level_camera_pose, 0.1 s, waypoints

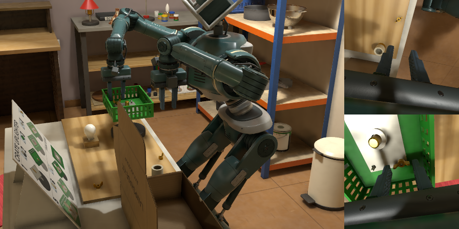R -221 621 1638, -2 100 0, -95 -1 -32, 39. L -12 552 1373, -1 100 1, 95 1 32, 30. Base. Camera 1522, 0 39 92, 100 0 0
R445655659498600500405499468039 L497638593499600501595501532030 B500500500

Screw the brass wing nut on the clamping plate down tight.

R445654659498600501405499468039 L497638593499600501595500533030
